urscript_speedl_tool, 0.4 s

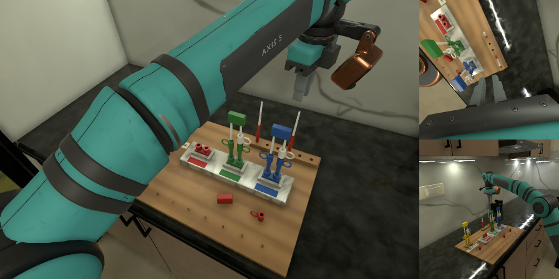R 183 324 440, 0 100 -1, 68 1 73, 16. Camera 587, -4 72 69, 100 6 0

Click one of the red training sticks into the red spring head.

speedl(in_tool([0.013, 0.049, 0.110, 0.01, 0.00, 0.39]), a=5)
rq_move(217)
